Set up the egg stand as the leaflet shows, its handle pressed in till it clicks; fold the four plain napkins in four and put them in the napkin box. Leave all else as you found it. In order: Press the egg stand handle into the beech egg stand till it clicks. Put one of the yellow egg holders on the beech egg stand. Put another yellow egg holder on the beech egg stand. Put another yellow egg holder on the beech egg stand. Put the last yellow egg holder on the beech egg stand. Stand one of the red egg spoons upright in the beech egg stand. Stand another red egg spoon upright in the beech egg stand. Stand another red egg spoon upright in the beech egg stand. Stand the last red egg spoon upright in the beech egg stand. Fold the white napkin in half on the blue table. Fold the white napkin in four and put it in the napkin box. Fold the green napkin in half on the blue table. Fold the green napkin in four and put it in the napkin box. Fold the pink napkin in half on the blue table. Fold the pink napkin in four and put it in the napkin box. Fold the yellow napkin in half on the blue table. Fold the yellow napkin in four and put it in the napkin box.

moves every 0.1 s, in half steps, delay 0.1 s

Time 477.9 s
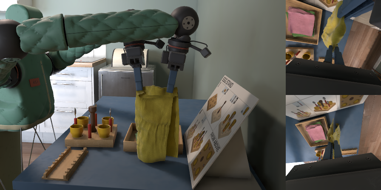C512 R525545461486598510491509401007e407504443 L501545463514597479491480402008e462491599

Re513474520
Re513466525
Re514466526
Re514468526
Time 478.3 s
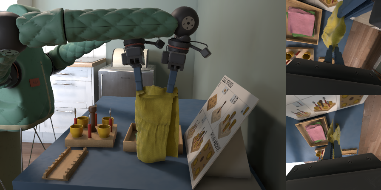C512 R525545461485598510491509401007e406496447 L501545463514597479491480402008e462491599

Re515468528
Re517468532
Re518476529
R497492504 L497492504497500499500
